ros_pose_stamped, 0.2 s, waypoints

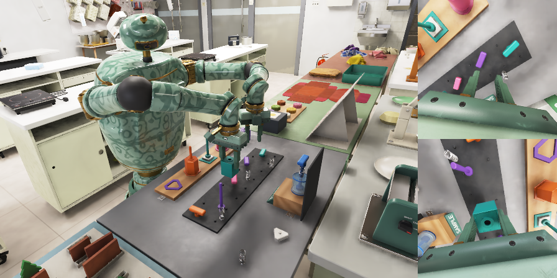R 506 -56 117, 1 0 -100, -100 2 -1, 44. L 506 123 131, -1 0 -100, 76 65 -1, 35. Base. Camera 917 -719 616, -53 71 -46, 82 58 -5
right_pose: {position: {x: 0.5062, y: -0.0560, z: 0.1173}, orientation: {x: -0.700, y: 0.715, z: -0.004, w: 0.003}}
right_gripper: {position: 0.0439}
left_pose: {position: {x: 0.5057, y: 0.1233, z: 0.1313}, orientation: {x: -0.418, y: -0.908, z: 0.002, w: 0.004}}
left_gripper: {position: 0.0351}
base: {forward: 0.0000, left: 0.0000, turn_left: 0.000}

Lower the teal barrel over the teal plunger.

right_pose: {position: {x: 0.4310, y: -0.0073, z: 0.1622}, orientation: {x: -0.702, y: 0.712, z: 0.000, w: 0.000}}
right_gripper: {position: 0.0367}
left_pose: {position: {x: 0.5720, y: 0.1471, z: 0.0825}, orientation: {x: -0.422, y: -0.907, z: -0.001, w: -0.001}}
base: {forward: 0.0003, left: -0.0006, turn_left: 0.000}
